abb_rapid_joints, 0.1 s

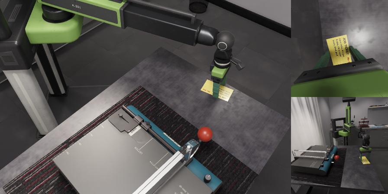R joints 28 286 -1 -83 5, 786 -401 13, 11 -7 -99, -55 -84 0, 76. Torso joints 667. Camera 439 -1163 909, 2 63 -77, 100 -4 -1
MoveAbsJ [28.4,286.0,-0.7,-82.6,5.0], vmax, fine, tool0;
g_MoveTo 76.0;
Set_torso [666.5];

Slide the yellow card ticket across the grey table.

MoveAbsJ [27.7,284.5,1.0,-82.6,-7.5], vmax, fine, tool0;
g_MoveTo 75.9;
